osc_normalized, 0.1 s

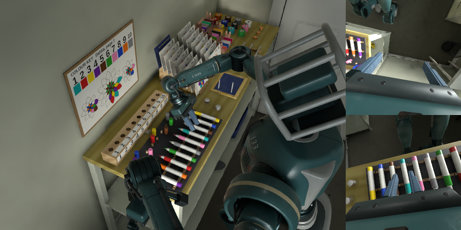R 403 -186 71, -56 1 -83, 1 100 1, 29. L 295 342 259, 0 0 -100, 0 100 0, 110. Base. Camera 61 661 1022, 33 -63 -70, -88 -47 0

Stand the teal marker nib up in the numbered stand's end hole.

[0.002, 0.008, -0.063, 0.000, 0.000, 0.000, 0.47, 0.000, 0.000, 0.000, 0.000, 0.000, 0.000, -1.00, 0.000, 0.000, 0.000]
